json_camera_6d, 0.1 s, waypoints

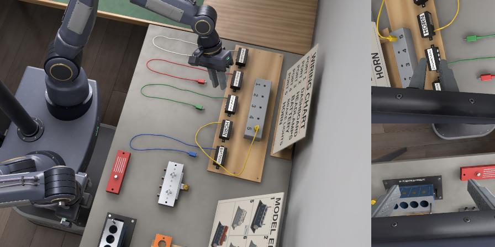R -284 221 1255, -1 37 93, 23 -90 36, 110. L 104 -122 1440, 23 75 62, -75 -27 61, 20. Base. Camera 1420, 0 -37 -93
{"right": {"position": [-0.284, 0.221, 1.255], "rotation": [-0.973, -0.215, 0.080, 0.230, -0.904, 0.361], "gripper": 0.110}, "left": {"position": [0.104, -0.122, 1.440], "rotation": [-0.624, 0.605, -0.496, -0.746, -0.270, 0.609], "gripper": 0.020}, "base": [0.000, 0.000, 0.000]}

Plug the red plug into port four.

{"right": {"position": [-0.283, 0.221, 1.254], "rotation": [-0.973, -0.215, 0.082, 0.230, -0.904, 0.361], "gripper": 0.110}, "left": {"position": [0.056, -0.154, 1.466], "rotation": [-0.854, 0.517, -0.057, -0.411, -0.603, 0.684], "gripper": 0.020}, "base": [0.000, 0.000, 0.000]}
